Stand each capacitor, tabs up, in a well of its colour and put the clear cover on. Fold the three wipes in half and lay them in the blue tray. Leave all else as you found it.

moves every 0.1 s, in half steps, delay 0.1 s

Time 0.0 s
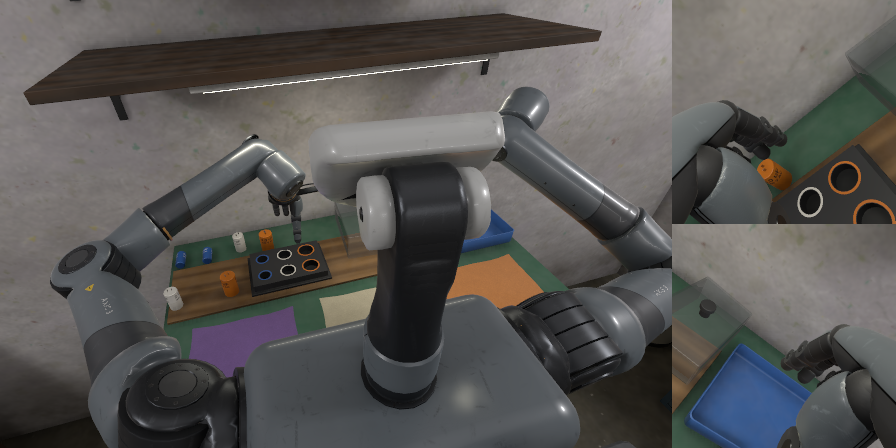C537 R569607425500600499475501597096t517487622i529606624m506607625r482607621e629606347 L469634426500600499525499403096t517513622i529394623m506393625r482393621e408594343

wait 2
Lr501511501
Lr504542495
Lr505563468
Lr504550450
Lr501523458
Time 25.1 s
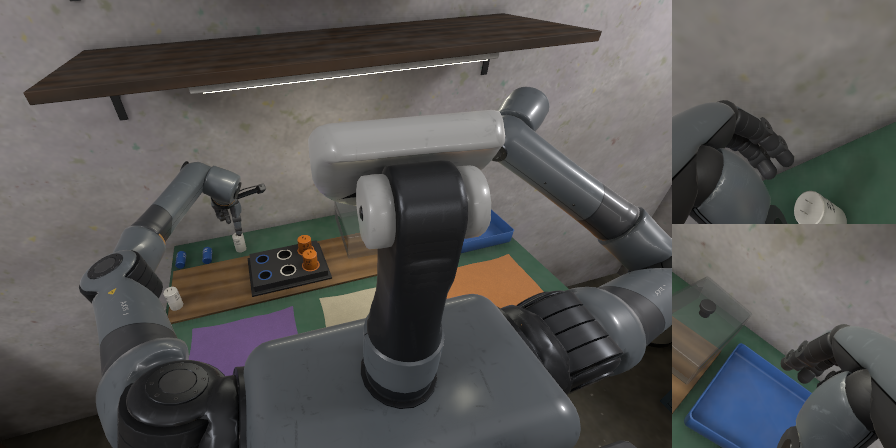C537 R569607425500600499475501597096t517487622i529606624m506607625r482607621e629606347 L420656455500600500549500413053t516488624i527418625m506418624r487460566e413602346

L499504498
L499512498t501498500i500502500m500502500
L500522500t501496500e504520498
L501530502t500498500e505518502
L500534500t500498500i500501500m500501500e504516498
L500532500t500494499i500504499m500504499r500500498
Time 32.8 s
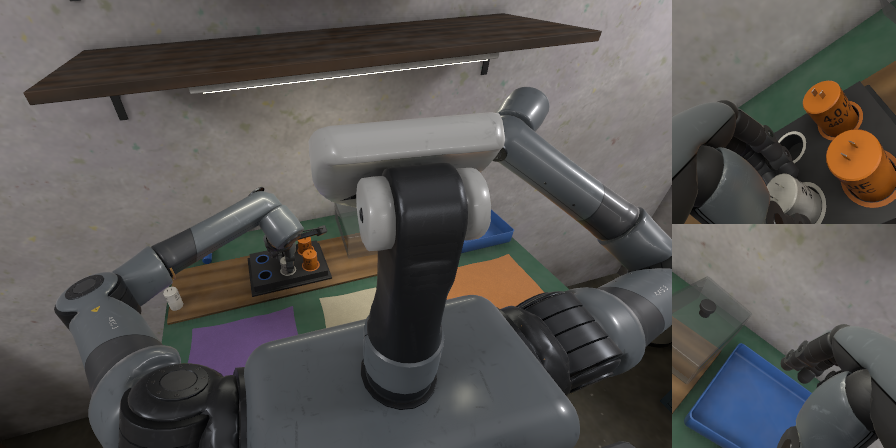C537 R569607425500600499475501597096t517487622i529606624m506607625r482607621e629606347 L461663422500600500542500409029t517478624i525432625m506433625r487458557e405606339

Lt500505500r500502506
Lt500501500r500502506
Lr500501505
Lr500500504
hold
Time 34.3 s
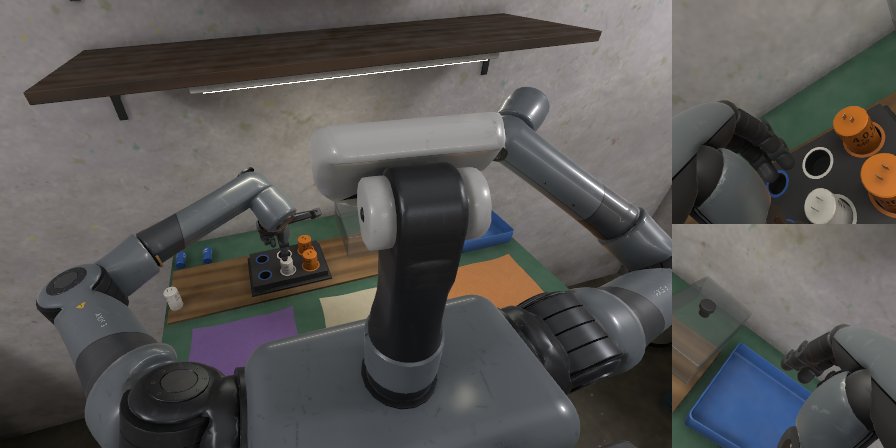C537 R569607425500600499475501597096t517487622i529606624m506607625r482607621e629606347 L455649420500600500543500410047t517485624i526422625m506422625r487460566e400599334

L414496471498494501500t500501500i500499500m500499500
L413498469498494501500t500501500i500499500
L416500470500494500500i500499500m500499500
L416500470500494500500t500501500i500499500
L414498471500494500500t500501500i500499500m500498500
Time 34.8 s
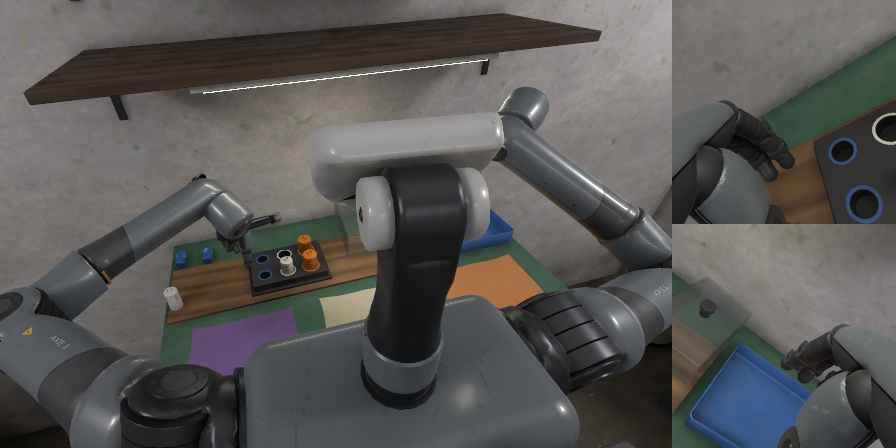C537 R569607425500600499475501597096t517487622i529606624m506607625r482607621e629606347 L433649412500600500548500412049t517486624i527421625m506420625r487460566e390595317

L414498471500492500500t500501500i500499500
L414498471500492500500t500502500i500498500
L415498473500494500500i500499500
L417500472500494500500i500499500
L424500473500494500500
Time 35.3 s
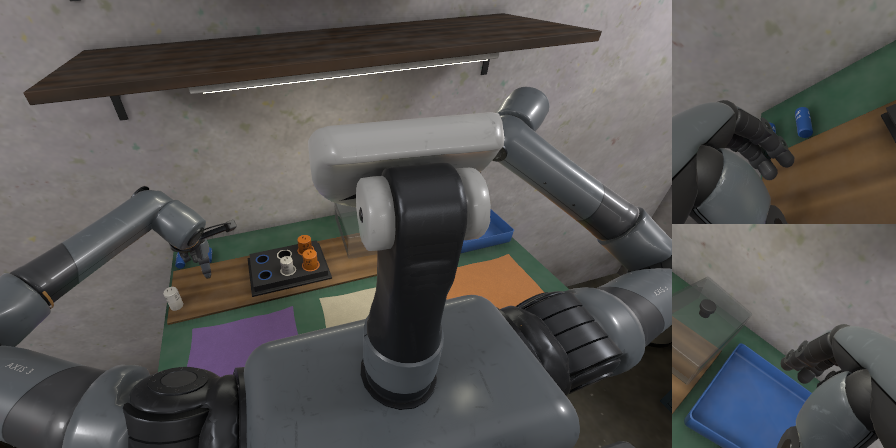C537 R569607425500600499475501597096t517487622i529606624m506607625r482607621e629606347 L412648405500600500553500415052t517488624i527419625m506419625r487460566e386590303

L432500476500494500500
L444506481
L457516486
L469522491498498501500
L479524495
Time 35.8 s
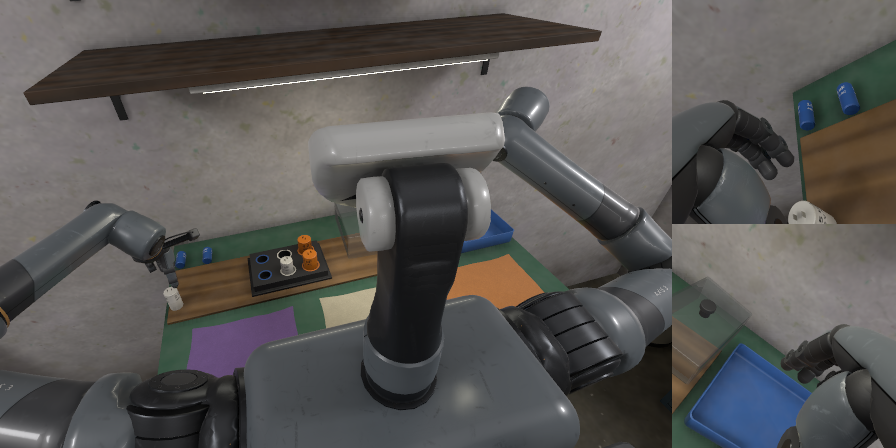C537 R569607425500600499475501597096t517487622i529606624m506607625r482607621e629606347 L395650399500600500556500417053t517488624i527419625m506419625r487460566e385586293

L488518499
L493512499
L496506497
hold
hold
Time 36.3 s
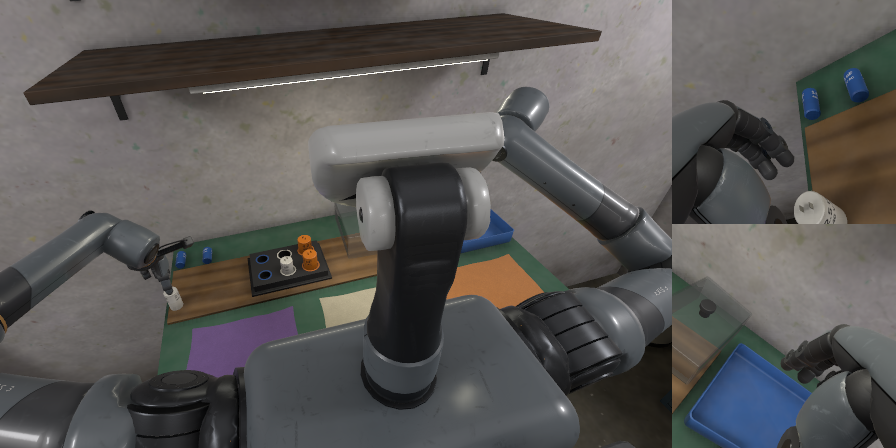C537 R569607425500600499475501597096t517487622i529606624m506607625r482607621e629606347 L391654398500600500557500418053t517488624i527419625m506419625r487460566e385587293

hold
L500506500
L500512500t500499500m500501500
L500520500t500495500i500502500m500503499
L500528500t500498500
L500532500t500497500
